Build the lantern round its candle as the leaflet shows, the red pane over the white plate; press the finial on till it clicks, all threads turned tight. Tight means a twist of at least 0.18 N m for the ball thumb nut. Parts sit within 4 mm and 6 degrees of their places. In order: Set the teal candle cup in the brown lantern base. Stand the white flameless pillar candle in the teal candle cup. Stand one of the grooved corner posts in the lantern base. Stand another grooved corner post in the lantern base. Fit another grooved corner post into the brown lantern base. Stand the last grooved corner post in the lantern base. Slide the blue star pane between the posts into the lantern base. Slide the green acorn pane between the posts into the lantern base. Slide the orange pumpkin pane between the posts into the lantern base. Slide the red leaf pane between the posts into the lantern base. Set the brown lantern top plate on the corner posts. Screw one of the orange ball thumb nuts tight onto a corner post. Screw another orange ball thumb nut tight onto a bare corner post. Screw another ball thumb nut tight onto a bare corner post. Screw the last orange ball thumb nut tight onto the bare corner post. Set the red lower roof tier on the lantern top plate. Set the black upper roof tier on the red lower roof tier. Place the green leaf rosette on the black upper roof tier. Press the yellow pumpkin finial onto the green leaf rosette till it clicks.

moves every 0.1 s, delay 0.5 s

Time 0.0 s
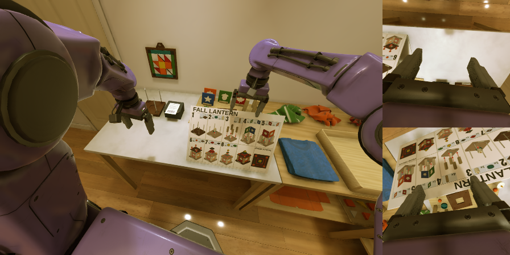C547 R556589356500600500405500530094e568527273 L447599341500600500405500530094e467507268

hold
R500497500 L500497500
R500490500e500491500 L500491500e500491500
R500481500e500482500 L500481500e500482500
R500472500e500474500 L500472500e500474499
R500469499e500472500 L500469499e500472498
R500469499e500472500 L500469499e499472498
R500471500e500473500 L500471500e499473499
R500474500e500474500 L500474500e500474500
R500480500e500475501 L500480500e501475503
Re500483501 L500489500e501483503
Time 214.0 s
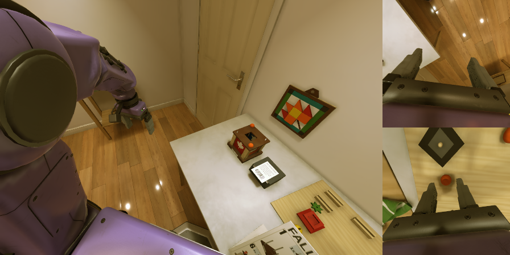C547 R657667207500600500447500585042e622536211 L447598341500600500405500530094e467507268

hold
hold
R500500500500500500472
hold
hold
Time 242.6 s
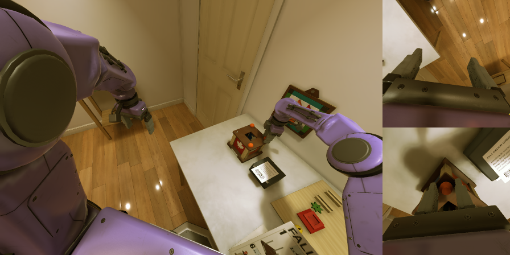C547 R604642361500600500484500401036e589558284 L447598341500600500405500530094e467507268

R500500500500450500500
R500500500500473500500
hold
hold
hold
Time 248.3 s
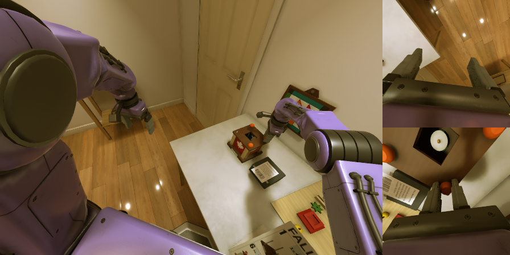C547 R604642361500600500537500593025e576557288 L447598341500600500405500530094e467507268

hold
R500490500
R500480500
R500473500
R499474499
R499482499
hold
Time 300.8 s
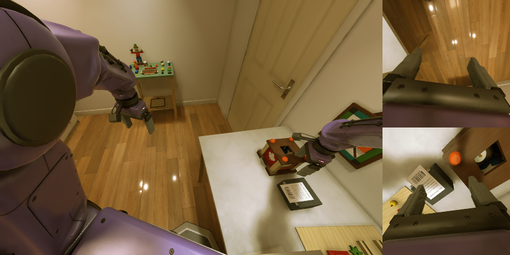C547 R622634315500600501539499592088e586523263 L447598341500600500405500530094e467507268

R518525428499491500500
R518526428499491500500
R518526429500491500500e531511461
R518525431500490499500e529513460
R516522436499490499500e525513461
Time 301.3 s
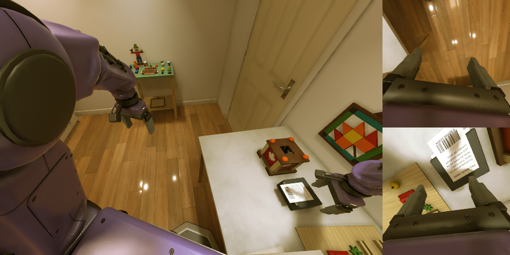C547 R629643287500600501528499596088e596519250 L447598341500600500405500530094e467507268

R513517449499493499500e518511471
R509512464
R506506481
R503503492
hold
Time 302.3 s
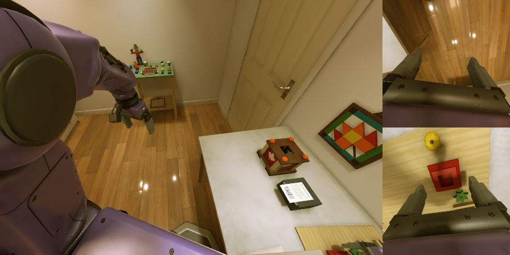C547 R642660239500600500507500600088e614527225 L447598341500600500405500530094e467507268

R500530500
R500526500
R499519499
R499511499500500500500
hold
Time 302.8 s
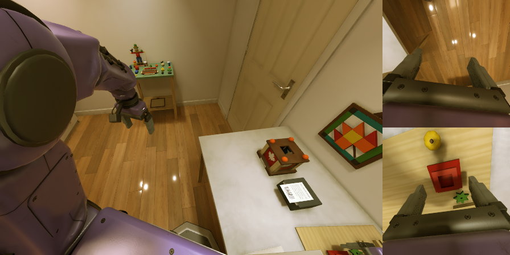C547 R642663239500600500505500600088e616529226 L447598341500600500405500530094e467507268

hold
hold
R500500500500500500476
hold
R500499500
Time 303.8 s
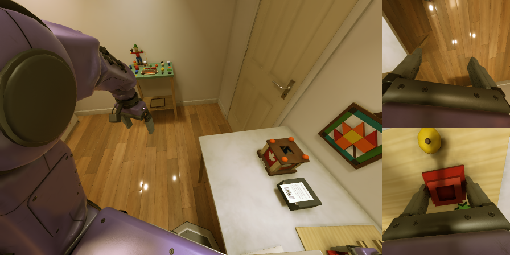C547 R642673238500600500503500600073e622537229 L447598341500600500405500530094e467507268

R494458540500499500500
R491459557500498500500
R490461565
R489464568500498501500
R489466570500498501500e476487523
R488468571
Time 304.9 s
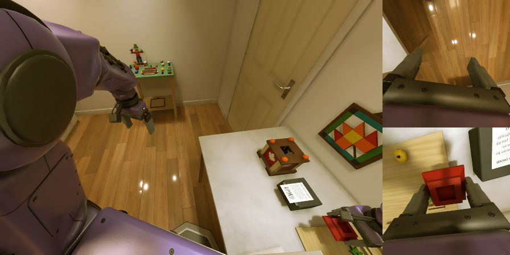C547 R637650267500600499501501600073e606522240 L447598341500600500405500530094e467507268

R489476574501497500500
R488481575500496500500
R487489576
R488496575
R489501566501499500500
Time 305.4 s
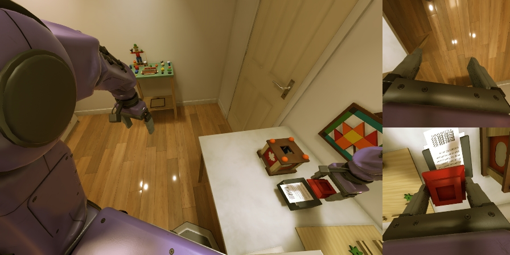C547 R633637298500600500498500600073e597521252 L447598341500600500405500530094e467507268

R492503553
R495502532
hold
hold
hold
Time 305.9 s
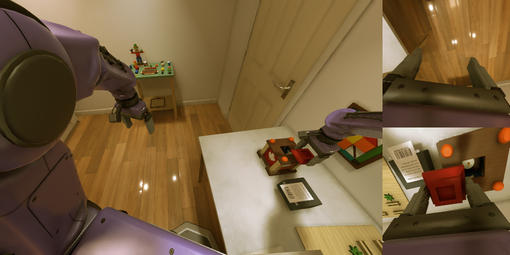C547 R628630330500600499494501600073e592531268 L447598341500600500405500530094e467507268

hold
R501500500
R501506500500499500500
R501517500500496500500
R501525500
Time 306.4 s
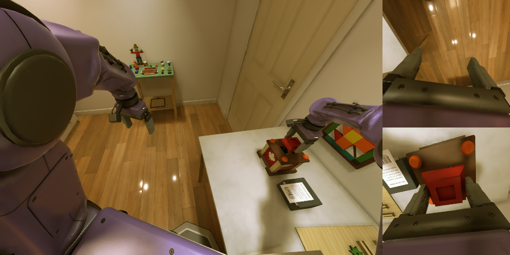C547 R625631344500600500493500600073e591541276 L447598341500600500405500530094e467507268

R501526500500497500500
R501522500
R500517500
R499511499
R500506499
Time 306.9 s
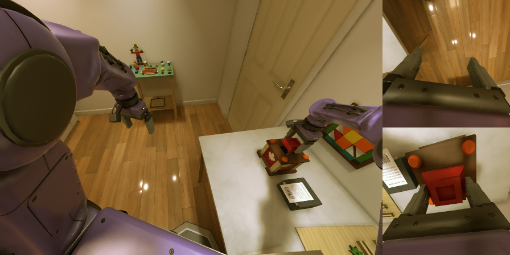C547 R625633344500600500492500600073e591542276 L447598341500600500405500530094e467507268

hold
hold
hold
hold
R500500500500500500515
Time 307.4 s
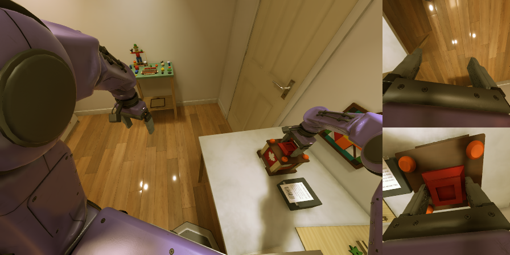C547 R626641344500600500489500599073e593547278 L447598341500600500405500530094e467507268

hold
hold
hold
hold
R500500500
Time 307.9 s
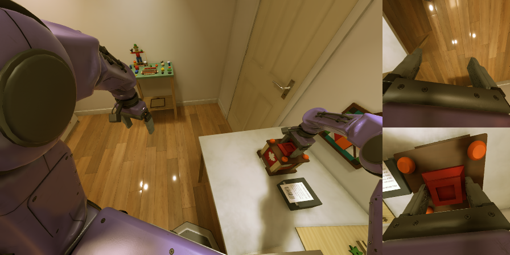C547 R626642344500600500489500599077e593547278 L447598341500600500405500530094e467507268

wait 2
R500488499
R500477499
R500468500
R499470500
R500479500
R500489500
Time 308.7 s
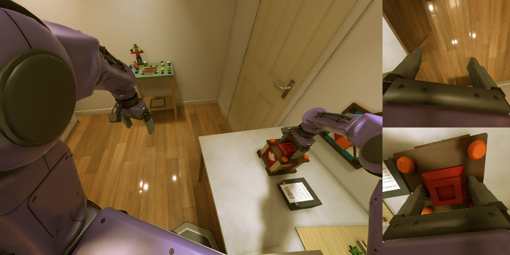C547 R626642344500600500489500599088e592547278 L447598341500600500405500530094e467507268

hold
hold
R500500500
hold
B496500496
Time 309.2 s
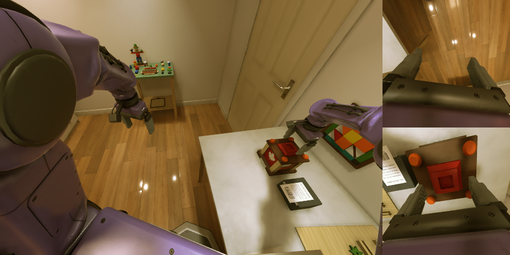C547 R626631344500600500489500599088e592542276 L447598341500600500405500530094e467507268

B485500485
B470501470
R501497494 B456502457
L501496492 B447502449
B444503447
B447502449
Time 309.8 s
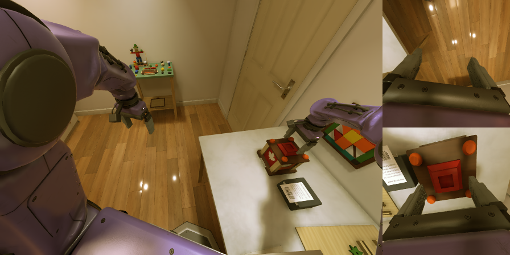C547 R626631344500600500489500599088e591541275 L447598341500600500405500530094e467507267

R499501502 B455502458
Re502500498 B468501471
R499502504 B484500485
R499502505 L499502504
hold
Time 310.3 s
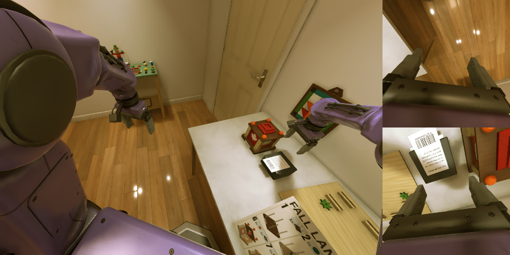C547 R626631344500600500489500599088e591541277 L447598341500600500405500530094e467507269

hold
hold
hold
hold
hold
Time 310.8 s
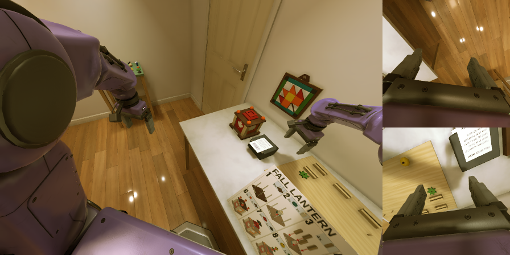C547 R626630344500600501489499599088e592541276 L447598341500600501405500530094e467507269

R500501502
L500500501
hold
hold
hold
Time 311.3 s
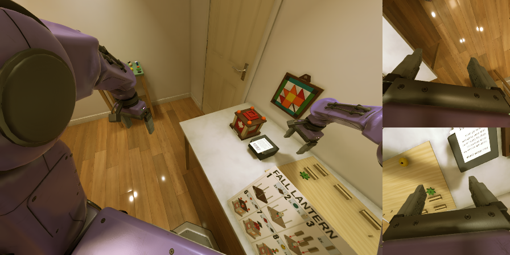C547 R626631344500600500489500599088e592541276 L447598341500600500405500530094e467507268

R504505479500495500486
R507510458500489500500
R511515436500484500500
R512517426500481500500
R513518421500479500500
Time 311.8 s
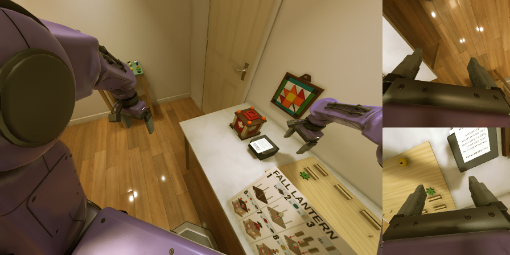C547 R626631344500600500489500599088e592541275 L447598341500600500405500530094e467507268

R513519420500479500500
R513519421499479500500
R513519421499479500500e523488453
R513519420499479500500
R513519420499479501500
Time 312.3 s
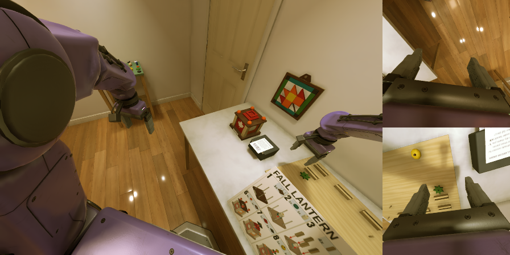C547 R629635326501600500474500596074e596532266 L447598341500600500405500530094e467507268

R513519419499479500500
R513519420499480500500
R513520420499480500500
R513520422499480500500e510503463
R512518425499481500500e507503473
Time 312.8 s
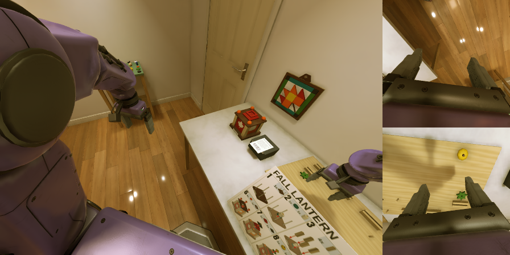C547 R635643292501600501445500583074e605524246 L447598341500600500405500530094e467507267

R512516432499483500500e504502481
R510511449499487499500e503502488
R507508465499491499500e502502494
R504503482
hold
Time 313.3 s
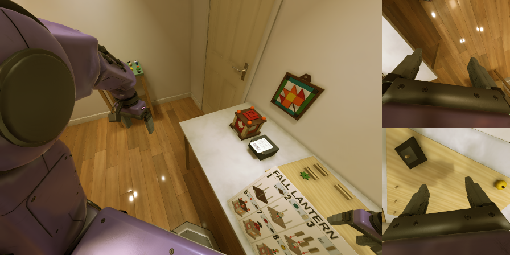C547 R640651262500600501424499565074e612524226 L447598341500600500405500530094e467507268

hold
hold
hold
R502512499500497500500e507508508
R503524498500495500500
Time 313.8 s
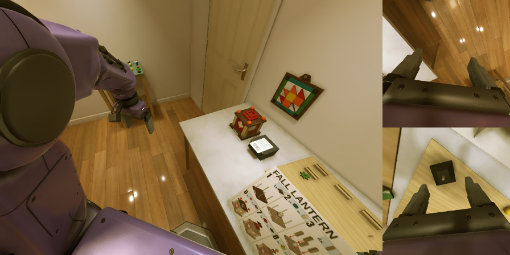C547 R644657238500600501412500547074e614525220 L447598341500600500405500530094e467507268

R503536498
R502539500
R501534500
R499525500
R499513500
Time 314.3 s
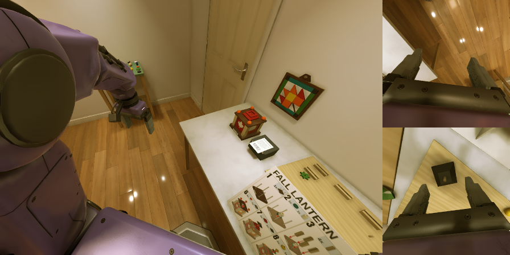C547 R644657237500600500411500546074e614526221 L447598341500600500405500530094e467507268

hold
hold
hold
hold
R500500500500500500474
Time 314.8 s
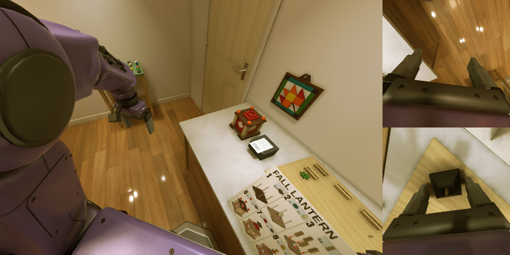C547 R645672237500600500410500543074e622537225 L447598341500600500405500530094e467507268

hold
hold
hold
R500493500
R500481500
R501469500
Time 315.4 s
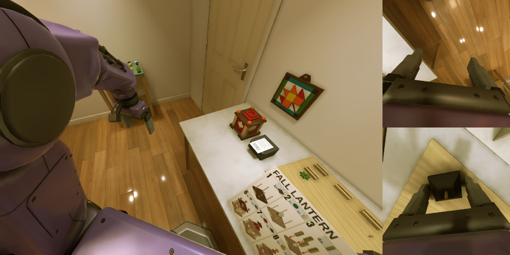C547 R645673237500600500410500543064e623538225 L447598341500600500405500530094e467507268

R500463500
R499468500
R499481500
hold
hold
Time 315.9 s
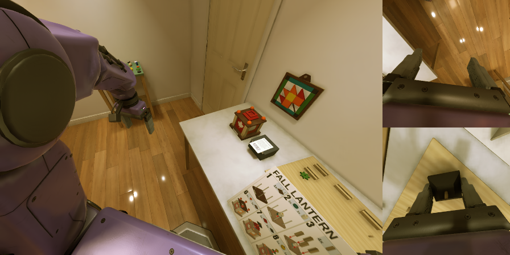C547 R645670237500600500410500543057e621536225 L447598341500600500405500530094e467507268

hold
hold
B501500501
B506500509
B515500525
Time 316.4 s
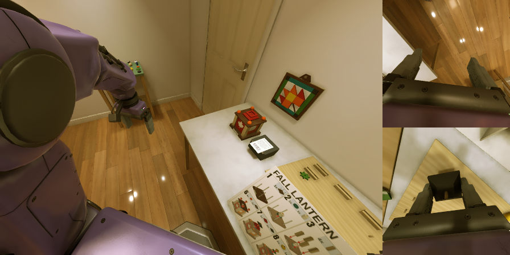C547 R645660237500600500410500543057e616528222 L447598341500600500405500530094e467507268

L500501502 B525501544
R500500505499499500500 B534502560
L498503505 B540503569
R499499504 B541503570
B539503567
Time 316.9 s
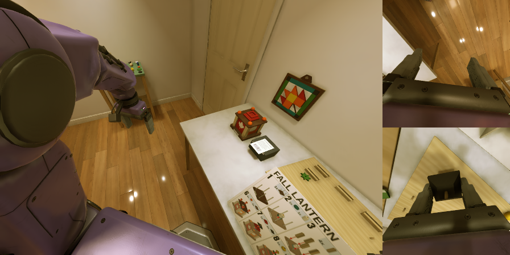C547 R645660238500600501410500543057e616528221 L447598341500600500405500530094e467507268

B535502558
B528502545
R500500497 B517501528
L501499498
R500499495
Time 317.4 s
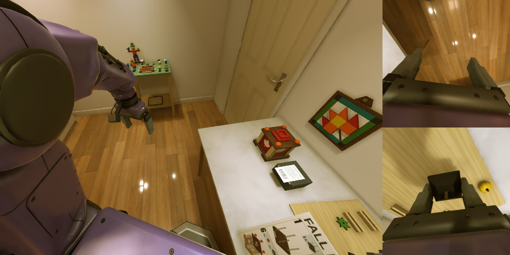C547 R644660237500600500409500542057e615528216 L447598340500600500405500530094e467507265

hold
hold
hold
hold
L500500501
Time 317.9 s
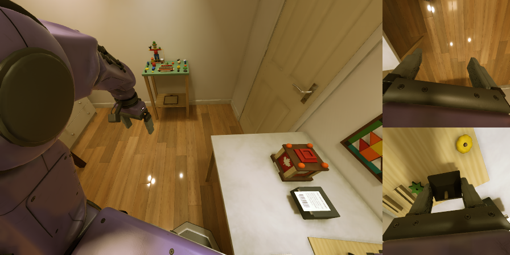C547 R645660237500600499409500542057e616528221 L447598340500600500405500530094e467507266

R499500499500501500500
hold
hold
hold
R499493514500498500500
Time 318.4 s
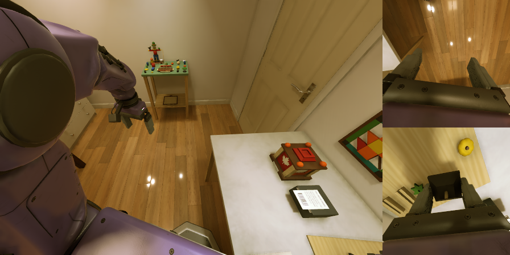C547 R645660237500600500409500542057e616528221 L447598341500600500405500530094e467507267

R499485529500496500500
R499476547500494500500
R498471559500493500500
R497469567500493500500
R497470570500492500500
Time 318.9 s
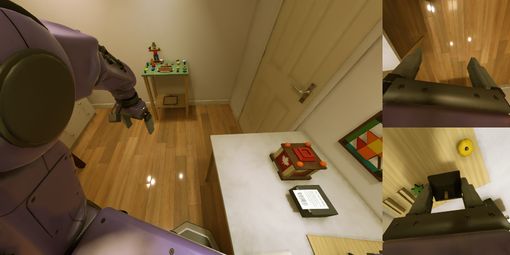C547 R645660237500600500410500543057e616528222 L447598341500600500405500530094e467507267

R497471571500492501500
R498472572501491501500
R498473572501491501500
R498474572501491500500
R497474572500492500500
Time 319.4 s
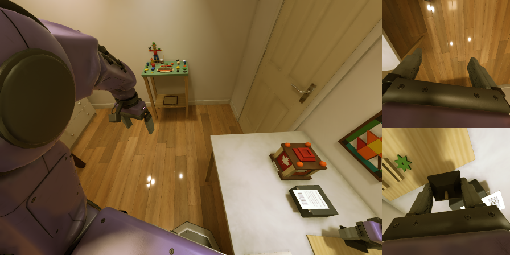C547 R644650259500600499406501535057e611523230 L447598341500600500405500530094e467507267

R497474572500492500500
R497475573501491500500
R498477573501491500500
R498479572501491500500
R498482570501492500500
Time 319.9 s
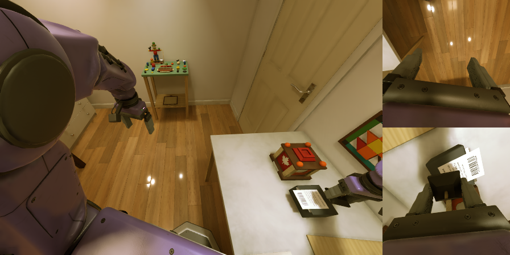C547 R643638290500600499403500522057e606523242 L447598341500600500405500530094e467507268

R498486560501493500500
R498490546501495500500
R499494527501497500500
hold
hold
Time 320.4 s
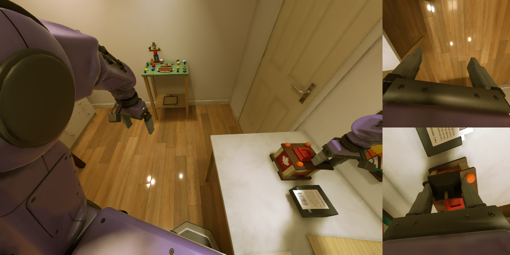C547 R642628321500600499400500510057e604531257 L447598341500600500405500530094e467507268

R500499500
hold
hold
R500511501501497499500
R500521501501495499500
